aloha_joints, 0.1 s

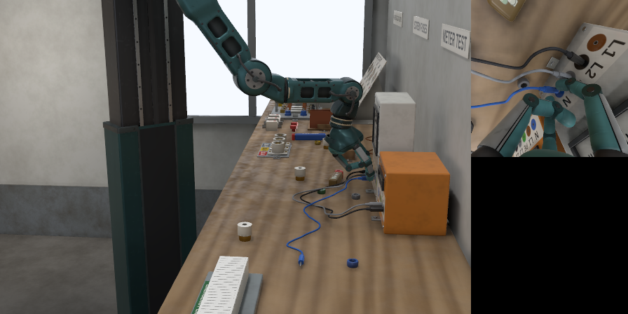R joints -66 27 60 3 -97 18, 297 445 906, 33 37 -87, 58 65 49, 32, tips 0 29 106, 18 10 151, -19 11 151. Torso joints 843. Base. Camera 1477 -752 1398, -81 53 -25, 55 83 -2
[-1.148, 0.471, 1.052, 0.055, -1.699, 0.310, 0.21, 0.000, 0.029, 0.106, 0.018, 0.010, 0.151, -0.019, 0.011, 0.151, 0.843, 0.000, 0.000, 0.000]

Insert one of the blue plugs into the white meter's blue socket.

[-1.149, 0.471, 1.052, 0.055, -1.699, 0.311, 0.17, 0.000, 0.029, 0.106, 0.013, 0.007, 0.152, -0.018, 0.010, 0.151, 0.843, 0.000, 0.000, -0.001]
